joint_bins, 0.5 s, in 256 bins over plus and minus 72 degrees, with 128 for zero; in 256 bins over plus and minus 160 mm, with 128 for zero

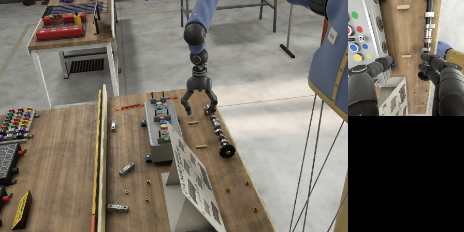R joints 101 62 -125 126 -66 -11 -20, 551 -377 178, 1 0 -100, -99 15 -1, 69, tips 0 -46 177, 15 45 178, -15 45 178. Torso joints 892. Base. Camera 873 1090 1081, -12 -84 -52, -98 17 -5

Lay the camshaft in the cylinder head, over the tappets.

121 139 121 137 134 113 141 117 128 128 128 128 128 128 128 128 128 123 128 128 128
